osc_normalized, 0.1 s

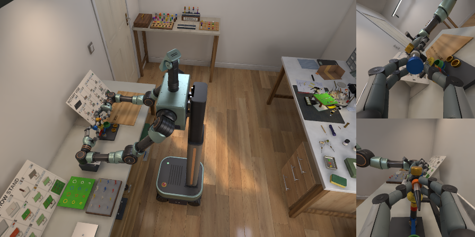R 603 16 191, 1 100 3, 99 -2 12, 12, tips 0 -15 145, 12 14 146, -12 14 146. L 611 116 185, 6 -100 0, -58 -3 -81, 28, tips 0 23 145, 12 -23 147, -12 -21 146. Base. Camera -104 984 1384, 9 -66 -75, -99 -13 0

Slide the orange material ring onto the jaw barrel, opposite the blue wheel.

[0.000, 0.011, 0.001, 0.000, 0.000, 0.000, 1.00, 0.000, 0.000, 0.000, 0.000, 0.000, 0.000, 0.000, 0.000, 0.000, 0.000, 0.000, 0.000, 0.000, 0.000, 0.000, 0.80, 0.000, 0.000, 0.000, 0.000, 0.000, 0.000, 0.000, 0.000, 0.000, 0.000, 0.000, 0.000]
